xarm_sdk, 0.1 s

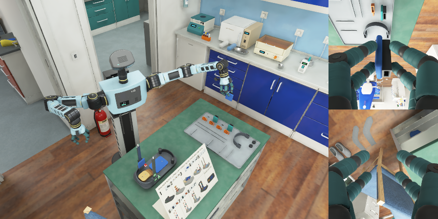R 253 -400 234, 0 0 -100, 26 97 0, 37, tips 19 -27 132, 19 27 131, -19 27 131, -19 -27 131. L 459 645 336, 39 10 -91, -26 97 -1, 16, tips 19 16 131, 19 -16 131, -19 -18 132, -19 18 132. Base. Camera 1306 -394 1314, -64 37 -67, 51 86 -1
right.set_servo_cartesian([252.9, -399.7, 234.0, 180.0, 0.1, 165.1])
right.set_gripper_position(282)
right.move_thumb(18.6, -26.6, 131.5)
right.move_index(18.6, 26.6, 130.9)
right.move_middle(-18.6, 26.7, 131.2)
right.move_ring(-18.6, -26.8, 131.3)
left.set_servo_cartesian([458.8, 644.9, 335.5, -179.7, 24.0, -164.8])
left.set_gripper_position(121)
left.move_thumb(18.6, 16.2, 130.8)
left.move_index(18.6, -16.0, 131.0)
left.move_middle(-18.6, -17.7, 131.5)
left.move_ring(-18.6, 18.3, 131.7)
base.move(0.0, 0.0, 0.0)

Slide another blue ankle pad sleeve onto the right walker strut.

right.set_servo_cartesian([252.8, -399.6, 234.0, 179.9, 0.1, 165.1])
right.set_gripper_position(283)
right.move_index(18.6, 26.7, 130.8)
right.move_middle(-18.6, 26.8, 131.2)
right.move_ring(-18.6, -26.8, 131.2)
left.set_servo_cartesian([459.1, 644.7, 377.0, -179.9, 24.0, -164.8])
left.set_gripper_position(123)
left.move_thumb(18.6, 16.2, 130.7)
left.move_index(18.6, -16.3, 131.1)
left.move_middle(-18.6, -10.7, 128.7)
left.move_ring(-18.6, 10.1, 128.9)
base.move(0.0, -0.1, 0.0)
